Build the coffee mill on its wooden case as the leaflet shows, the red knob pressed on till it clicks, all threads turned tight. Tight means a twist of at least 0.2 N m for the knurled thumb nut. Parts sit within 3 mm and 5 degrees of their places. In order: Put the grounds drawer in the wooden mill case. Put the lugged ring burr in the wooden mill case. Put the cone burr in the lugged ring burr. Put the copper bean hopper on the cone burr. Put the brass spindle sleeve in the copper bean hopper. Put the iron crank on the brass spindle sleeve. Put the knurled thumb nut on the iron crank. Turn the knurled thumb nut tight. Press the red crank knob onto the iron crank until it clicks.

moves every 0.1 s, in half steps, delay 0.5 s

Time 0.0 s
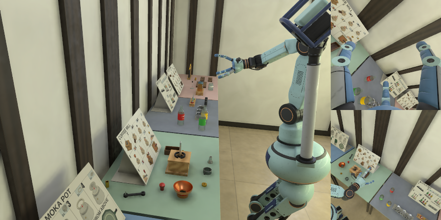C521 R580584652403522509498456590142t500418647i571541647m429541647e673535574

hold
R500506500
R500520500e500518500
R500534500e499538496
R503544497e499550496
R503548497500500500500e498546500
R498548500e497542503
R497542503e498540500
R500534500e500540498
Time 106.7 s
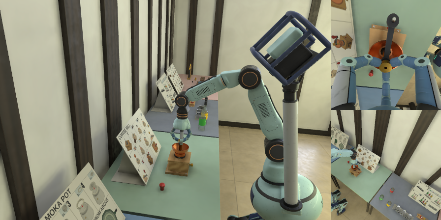C521 R521672570500600499586500449021t500481631i516509631m484509631e596572547

R500502500502604500500
R500502500500604498500t500515491m520488484
R500502500500604498500
R500502500500602500500
R500500500500604500500
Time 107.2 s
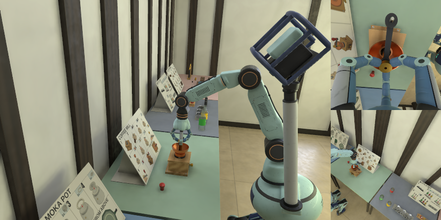C521 R521673570500600500573500431021t500481630i516509631m485510631e596572547

R500500500500604500500
R500502500500604498500
R502500500500604498500
R500500500500604500500
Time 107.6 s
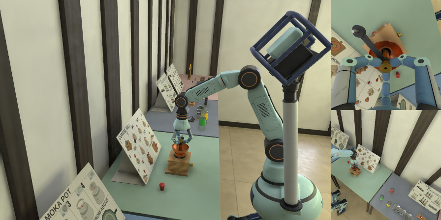C521 R521673570501600500513500401020t500482630i515509631m485510631e595572547

R500502500500604500500
R502500500500604500500
R500500500500604498500
R500502500500604498500
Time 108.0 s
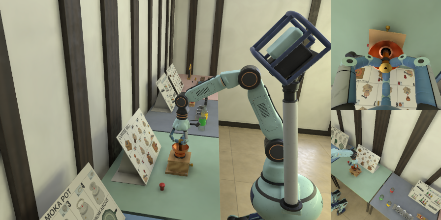C521 R521673570501600499432500427020t500482630i515509631m485509631e595572547

R500500500500604500500
R500500500500604500500
R500500500500604500500
R500500500500604500500
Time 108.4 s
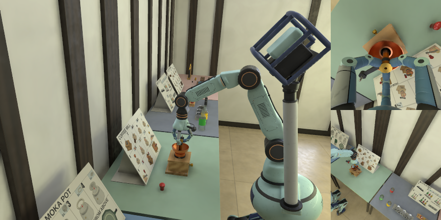C521 R521673570500600499400500497020t500482630i515509631m485510631e595572547

R500500500500604498500
R500500500500604498500
R500500500500606500500i478490484
R500500500500604500500
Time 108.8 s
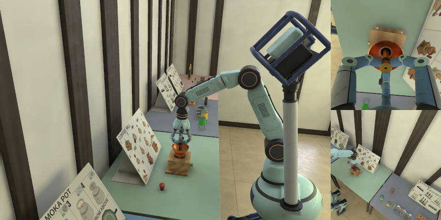C521 R521673570500600499427501568020t500482630i515509631m485510631e595572547

R500500500500604498500
R500500500500604498500
R500500500502602500500
R500500500502604500500
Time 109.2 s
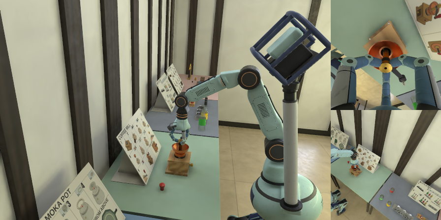C521 R521673570500600499496501600020t500482630i515509631m485510631e596572547

R500500500500604500500
R498500500500604500500
R498500500500596498500
R498500500500560498500i480489484m521489483
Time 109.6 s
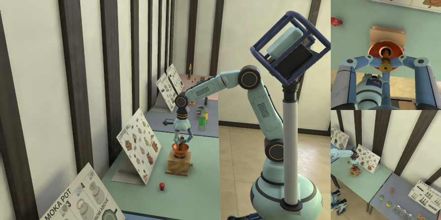C521 R521673570500600499568501574020t500482630i515510631m485509631e596572547

R500500500500522500500
hold
hold
R498500500500496500500t500511493i483491489m517491488
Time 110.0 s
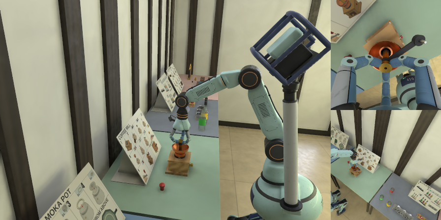C521 R521673570499600500599501514020t500482630i515510631m485509631e596572547

R498500500500492500500t500504498i494497497m506496497
R500500500500484500500t500499500i501500500m499500500
R500502500500472500500t500497500i502501500m498501500
R500502500500440500500t500497499i502501499m498502499
